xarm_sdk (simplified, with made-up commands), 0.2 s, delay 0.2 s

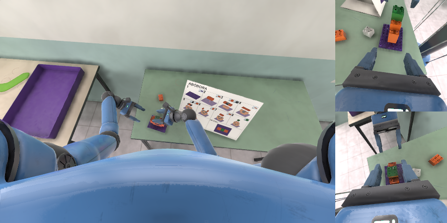R 399 65 138, 24 75 -62, 95 -31 -1, 56. L 436 181 67, -25 -76 -60, -95 31 0, 76. Base. Camera 90 0 891, 41 0 -91, 0 -100 0
right.set_servo_cartesian([398.9, 64.7, 137.9, -179.3, -51.9, 71.3])
right.set_gripper_position(504)
left.set_servo_cartesian([435.9, 181.4, 67.2, 179.7, -53.2, -107.8])
left.set_gripper_position(684)
base.move(0.0, 0.0, 0.0)

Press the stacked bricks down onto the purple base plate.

right.set_servo_cartesian([385.5, 22.8, 166.5, -179.4, -51.9, 71.3])
right.set_gripper_position(684)
left.set_servo_cartesian([435.8, 181.4, 67.2, 179.7, -53.2, -107.8])
